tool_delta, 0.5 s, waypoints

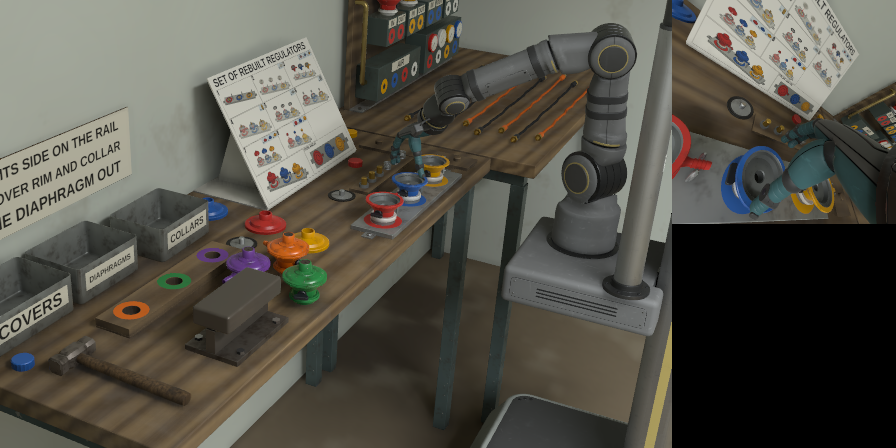R 186 762 1933, 0 100 0, -56 0 83, 79, tips 12 -7 104, 20 83 105, 5 86 105. Base. Camera 850, 2 42 91, 100 -4 0

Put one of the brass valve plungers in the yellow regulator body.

R500578502500501463459t500521501i500476500m500476500 B500500500
